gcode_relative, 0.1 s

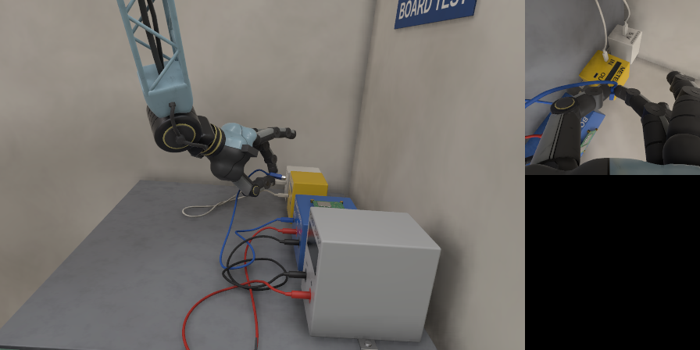R 911 -51 125, 87 16 -47, 41 31 86, 3, tips 0 -15 175, 30 95 176, 0 11 178, -30 96 176. Camera 413 -744 378, 55 79 -29, 83 -55 7

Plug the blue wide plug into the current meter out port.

G91 G1 X0.6 Y1.5 Z-6.1 A3.9 B-0.6 C0.1 S0.0
